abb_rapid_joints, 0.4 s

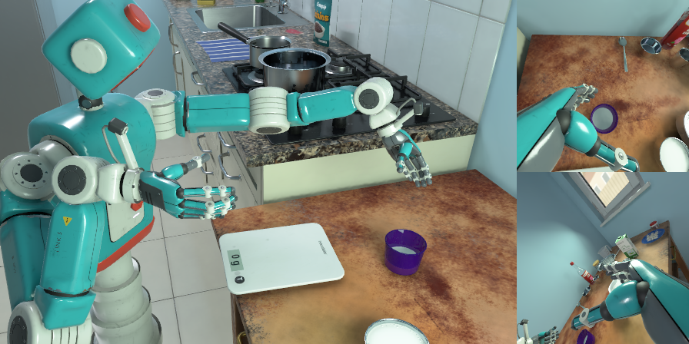R joints 54 32 -10 145 33 -86 129, 358 -91 329, 55 83 7, 83 -54 -13, 63, tips 10 -8 81, 14 69 82, 3 70 83, -8 70 80, -19 69 68. L joints 94 33 -49 37 63 -75 84, 537 253 191, 43 -68 -60, -40 -74 55, 63, tips 10 18 75, 14 -80 75, 3 -81 76, -8 -81 74, -19 -79 60. Torso joints 297. Camera 636 -474 616, -43 74 -51, 87 49 -1
T_ROB_R: MoveAbsJ [54.1,31.9,-9.6,144.5,33.2,-85.8,128.9], vmax, fine, tool0;
T_ROB_R: g_MoveTo 63.4;
T_ROB_R: Set_thumb [9.8,-7.6,81.3];
T_ROB_R: Set_index [13.9,69.4,82.1];
T_ROB_R: Set_middle [2.6,69.8,82.7];
T_ROB_R: Set_ring [-8.3,70.1,80.3];
T_ROB_R: Set_little [-18.6,68.6,67.6];
T_ROB_L: MoveAbsJ [93.7,33.5,-48.7,36.6,63.3,-74.8,84.3], vmax, fine, tool0;
T_ROB_L: g_MoveTo 63.4;
T_ROB_L: Set_thumb [10.0,18.2,75.3];
T_ROB_L: Set_index [13.8,-80.2,75.5];
T_ROB_L: Set_middle [2.6,-80.6,76.2];
T_ROB_L: Set_ring [-8.3,-81.1,73.9];
T_ROB_L: Set_little [-19.3,-78.5,59.8];
Set_torso [297.0];

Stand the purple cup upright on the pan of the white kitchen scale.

T_ROB_L: MoveAbsJ [83.6,37.7,-56.4,58.1,47.3,-67.8,100.3], vmax, fine, tool0;
T_ROB_L: Set_thumb [10.0,18.3,75.3];
T_ROB_L: Set_index [13.6,-80.4,75.6];
T_ROB_L: Set_middle [2.5,-81.1,76.2];
T_ROB_L: Set_ring [-8.4,-81.3,73.6];
T_ROB_L: Set_little [-19.3,-78.6,59.9];
